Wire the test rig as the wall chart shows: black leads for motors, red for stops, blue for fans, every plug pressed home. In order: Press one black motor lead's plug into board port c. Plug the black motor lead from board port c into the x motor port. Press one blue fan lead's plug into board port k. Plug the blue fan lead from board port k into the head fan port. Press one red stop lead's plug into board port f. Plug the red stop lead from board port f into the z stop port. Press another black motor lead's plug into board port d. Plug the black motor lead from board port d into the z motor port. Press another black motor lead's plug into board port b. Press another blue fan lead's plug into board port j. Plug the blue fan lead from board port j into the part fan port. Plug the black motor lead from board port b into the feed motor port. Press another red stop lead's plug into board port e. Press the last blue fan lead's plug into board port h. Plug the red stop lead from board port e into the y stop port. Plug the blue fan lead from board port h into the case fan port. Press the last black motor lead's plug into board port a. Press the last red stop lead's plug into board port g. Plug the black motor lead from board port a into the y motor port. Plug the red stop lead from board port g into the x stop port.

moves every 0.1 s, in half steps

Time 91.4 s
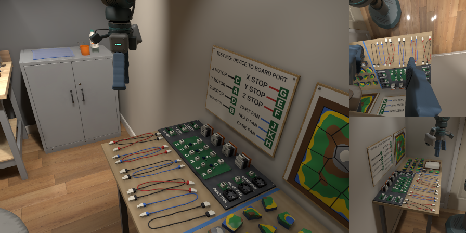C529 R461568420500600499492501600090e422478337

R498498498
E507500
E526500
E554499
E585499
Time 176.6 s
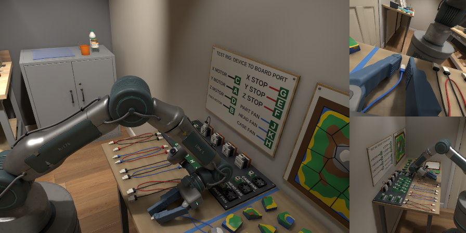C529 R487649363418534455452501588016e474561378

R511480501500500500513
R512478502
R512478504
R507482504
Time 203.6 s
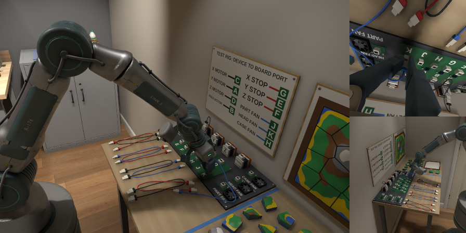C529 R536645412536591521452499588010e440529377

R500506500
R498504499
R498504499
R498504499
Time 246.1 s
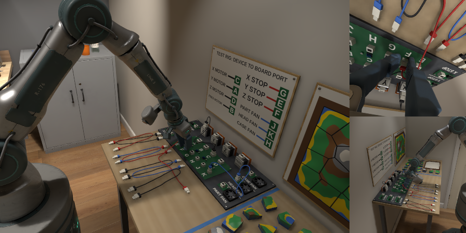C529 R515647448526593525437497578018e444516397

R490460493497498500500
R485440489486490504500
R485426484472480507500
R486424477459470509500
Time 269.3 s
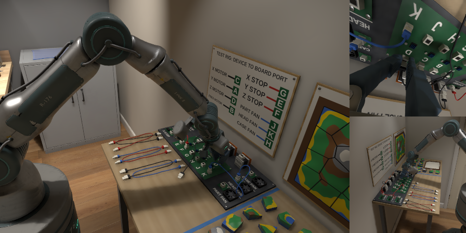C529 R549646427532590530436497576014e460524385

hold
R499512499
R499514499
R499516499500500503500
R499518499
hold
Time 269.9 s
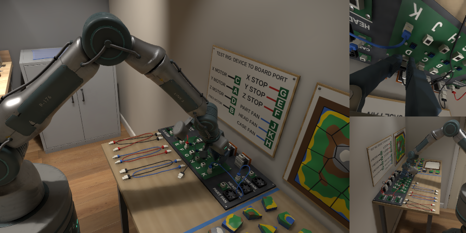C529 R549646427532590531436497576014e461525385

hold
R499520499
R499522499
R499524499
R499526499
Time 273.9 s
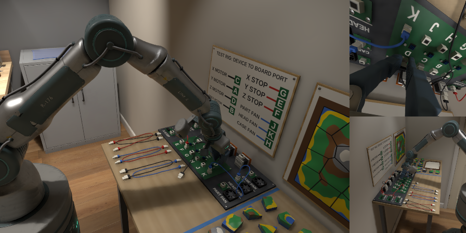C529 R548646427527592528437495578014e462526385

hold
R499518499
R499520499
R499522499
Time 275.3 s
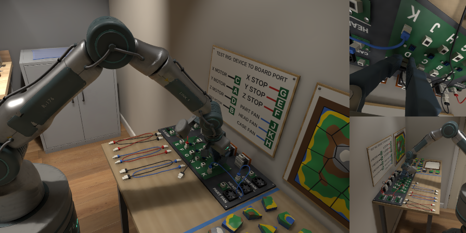C529 R548647427526593527437495578014e462527386

R499526499
hold
hold
R499510499
R499496499499500501500
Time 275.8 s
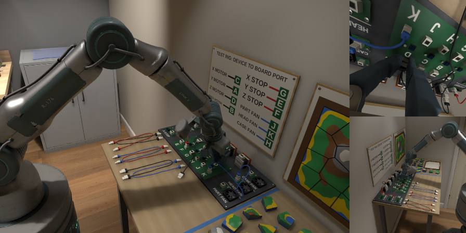C529 R548647427526593527437495578014e462527386

R499494499
R499492499500500500510
R499492499500500500506
hold
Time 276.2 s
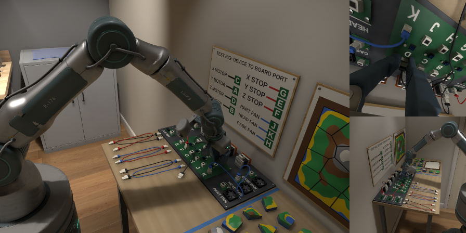C529 R548647427525593526437495578022e462526386

hold
hold
R497494500
R494490500
R493476499
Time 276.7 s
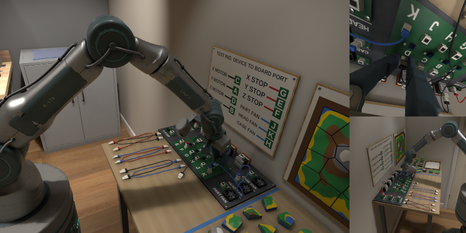C529 R548646427525593526437495578021e461526386

R490462493
R488440489493496507500
R481422485482492519500
R477412484470486529500
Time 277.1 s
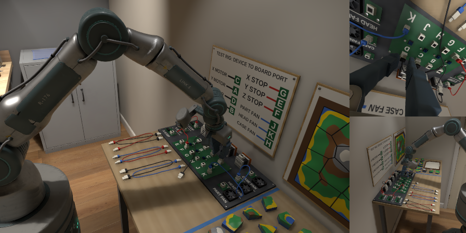C529 R546635425519596522435495576021e458522385

R472412480461484537508
R466424480455482543500
R461440481452482546500
R454462481453482546500
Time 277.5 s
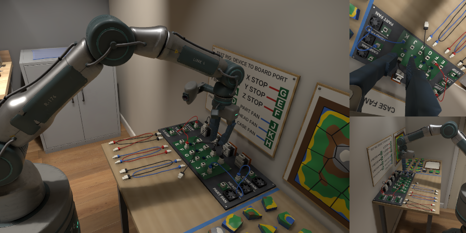C529 R540620422491599494427497569029e462528391

R446478480453482545500
R438498470450482540500
R427516473455480544500
R419540468453482545500
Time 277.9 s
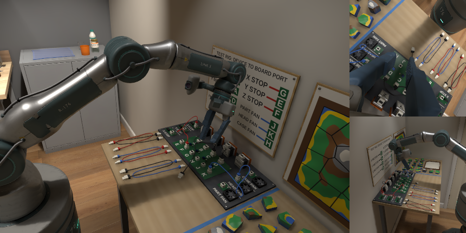C529 R528619418465585461420495560029e468542401

R415560466456482543500
R423576469463486537500
R438578473470488529500
R457574480479492519500
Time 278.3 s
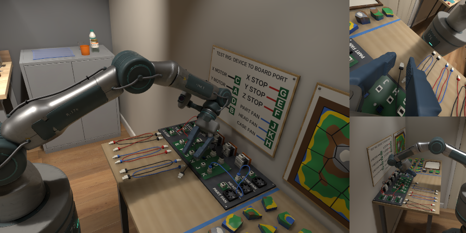C529 R515631412452563439417489554029e470553409

R471564488489496512500
R488548495497498505500
R496534498
R499520498500500500500
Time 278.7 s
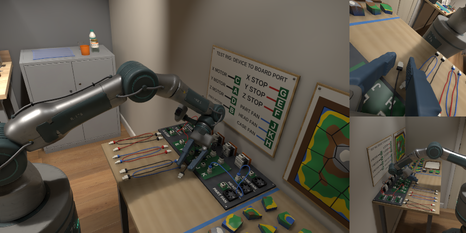C529 R510644411450553432416487552029e472561412

R499510498
R497504497
hold
R497498497
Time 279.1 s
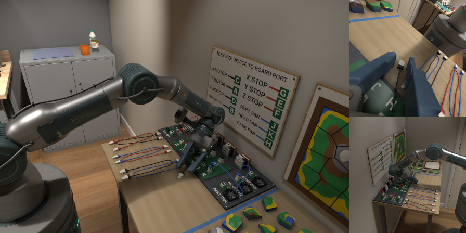C529 R510646410449553432416487552029e473562412

hold
hold
R497500497501498502493
R496502493504496502500
R495504491505494503500
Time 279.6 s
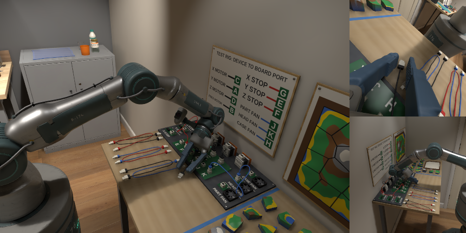C529 R510646410450554432415485551022e473562412

R497506490505494503500
R496508493
R496508493
R495508494
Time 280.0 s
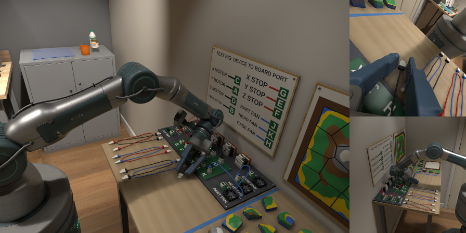C529 R509648409451554432414483549022e473561411

R495508494
R496506495
R496504495
R496504495
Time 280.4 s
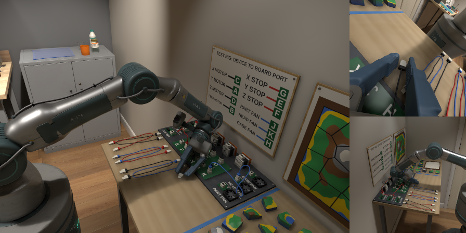C529 R509650408451555432414483549022e473562411

R498504494
R497498497
hold
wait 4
R499498498500500500478
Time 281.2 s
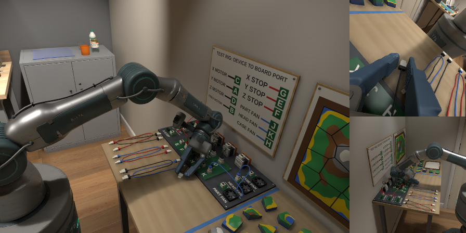C529 R509650408451555432414483549021e473562411

hold
hold
hold
R497498497
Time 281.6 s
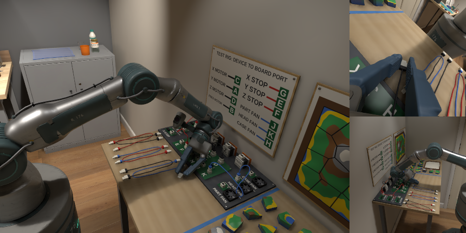C529 R509651408451554432414483549015e473562411

hold
hold
R499488498
R501474502502500499500
R503452510508502493500
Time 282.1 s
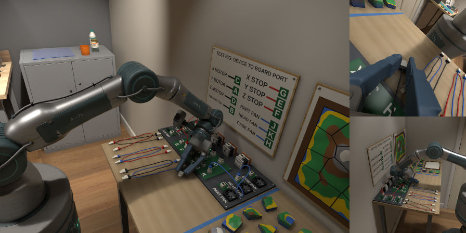C529 R509649408451555432414483549015e473561411

R510436521514506488500
R519422537521510479500
R528418550530514471500
R537426558534516466500
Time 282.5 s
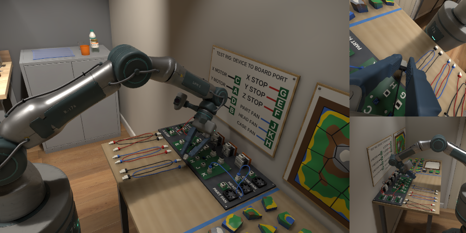C529 R514632417457573447416489553015e468547408

R543438559536516465500
R548454556535516464500
R552464553535516465500
R555474550535516465500
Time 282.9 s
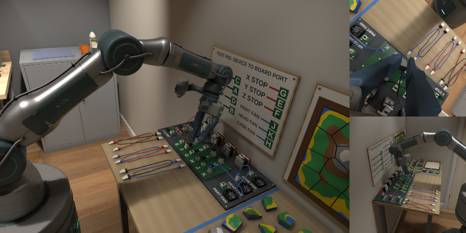C529 R525624429473592471420496560015e463537403

R558482546536516465500
R562488542537516462500
R565494537536516464500
R566500532537514464500
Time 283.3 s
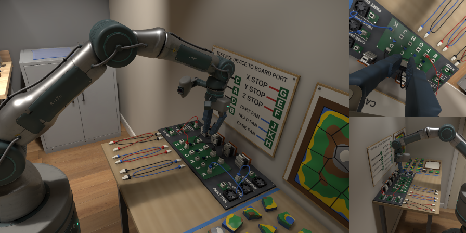C529 R538622438495600497427499568015e460530398

R569508527536514464500
R571512519535516463500
R569518513533516465500
R559522506531512469500
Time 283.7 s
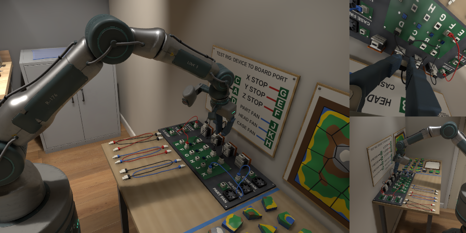C529 R551625442517597517433499575015e459526394

R547526500525510474500
R530528495515506484500
R514530494507504493500
R504524493
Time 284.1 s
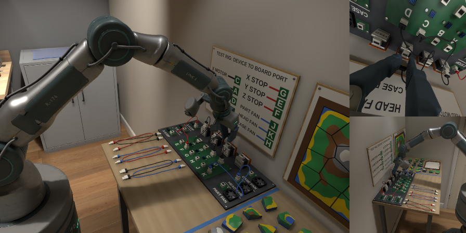C529 R558631442530591528437497578015e460527391

R498514496
R497506497
R498504499
R498504499
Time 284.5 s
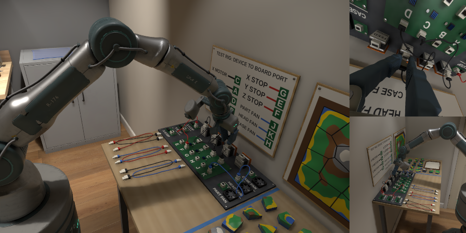C529 R558633442530591528437497578015e461528391

hold
hold
hold
hold
R497502500504496495500
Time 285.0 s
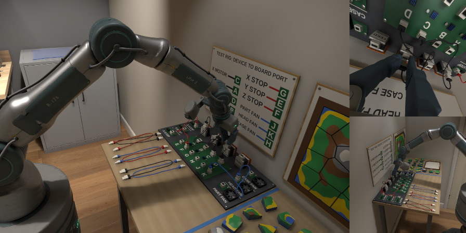C529 R558634442530591528437497578015e461528392

R496508499507494492500
R497510497505496494500
R497506497
R499504499
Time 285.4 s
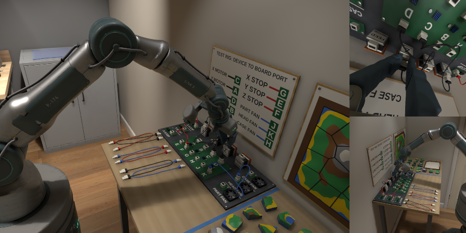C529 R558636442533589531435497576015e461528391

R499504499
R499504499
R497504497
R497506497
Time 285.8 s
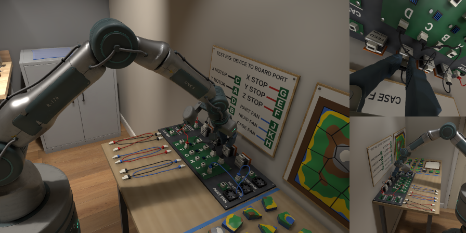C529 R558637442533589532435497576015e462528391

R497506497
R497506497
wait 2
R497512497
R499518499497500503500
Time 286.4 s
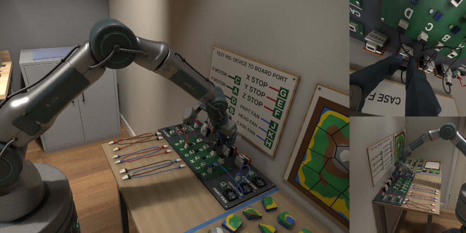C529 R558637442534589532435498576015e462528391

R499526499
R499532499497500506500
R497532497
R497528497
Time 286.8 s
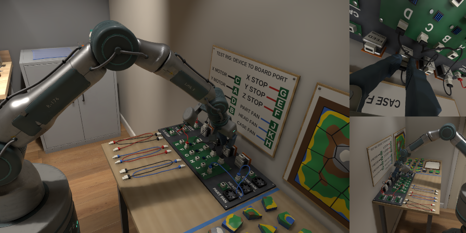C529 R558639443533589531435497576015e463530392

hold
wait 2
R497512497
R497500497499500501500
R497496497
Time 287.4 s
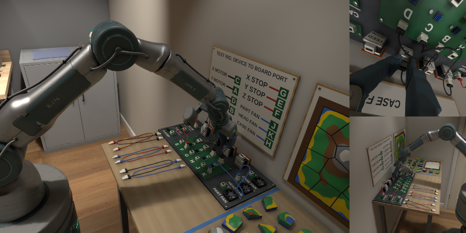C529 R558639443532590531435497576015e463530392

R497494497500500500510
R497494497499500499506
hold
R497494497500500500500
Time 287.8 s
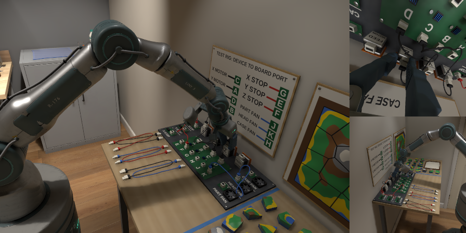C529 R558638443532590530435498576022e462529392

hold
hold
hold
R497494500
R496490502
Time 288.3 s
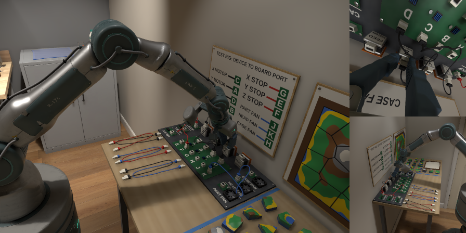C529 R558638443532590531435497576021e462529392

R494476497500500497500
R491462492501500496500
R484438485503500500500
R476418481502502507500
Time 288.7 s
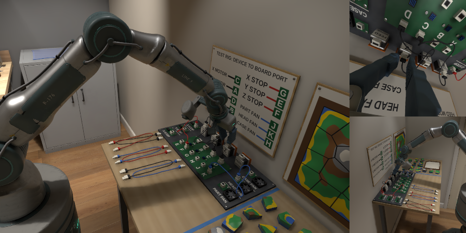C529 R556629441533589531435497576021e459525390

R459402476498502517500
R439400471495502526508
R414414465491500536500
R394436458484500544500
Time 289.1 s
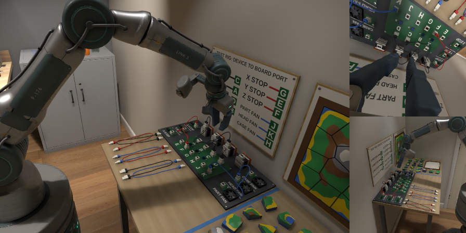C529 R542611435515595527437488577028e450516385

R378466456479502548500
R370490454477502548500
R367510454475500550500
R369524454474498551500
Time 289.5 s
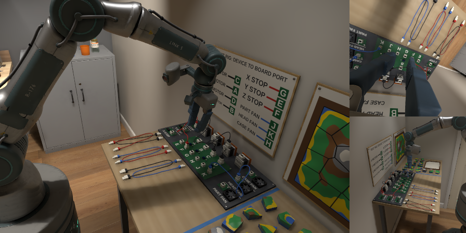C529 R516609426483598511444481581029e445512384

R371536456473498550500
R376544455472498550500
R378550454469498550500
R382556455469498552500
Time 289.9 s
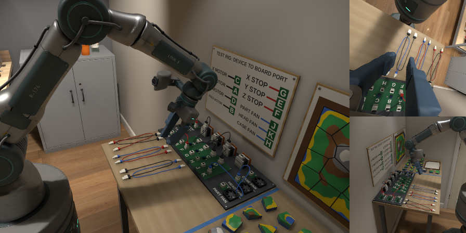C529 R491619417451587493450479584029e447514387

R385564457468496552500
R390568458468494553500
R402568463467494552500
R417566468470496547500
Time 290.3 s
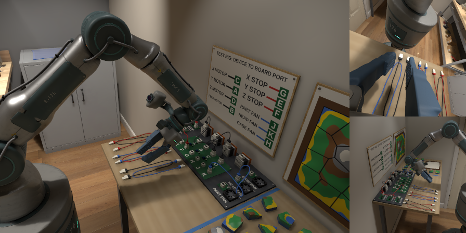C529 R470632410425560474455481587029e457525395

R434560473476496536500
R452554479485496527500
R470542487491498516500
R483532493495500511500
